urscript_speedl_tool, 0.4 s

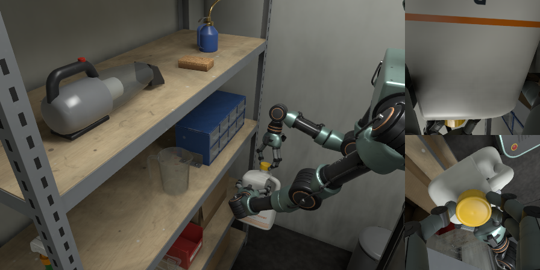R 276 821 1092, -16 95 -25, 61 -11 -79, 37, tips 0 -28 145, 12 25 146, -12 28 147. L 226 911 1057, 38 30 87, -91 -3 40, 105, tips 0 61 145, 12 -60 147, -12 -62 147. Camera 1741, 0 52 85, 100 0 0

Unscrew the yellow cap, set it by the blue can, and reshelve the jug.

speedl(in_tool([-0.016, -0.002, -0.092, 0.02, -0.07, 0.01]), a=5) # right
rq_move(210) # right
set_thumb([0.000, 0.000, 0.000]) # right
set_index([0.000, 0.000, 0.000]) # right
set_middle([0.000, 0.000, 0.000]) # right
speedl(in_tool([0.002, 0.000, -0.005, 0.00, 0.00, 0.00]), a=5) # left
rq_move(72) # left
set_thumb([0.000, 0.000, 0.000]) # left
set_index([0.000, 0.000, 0.000]) # left
set_middle([0.000, 0.000, 0.000]) # left
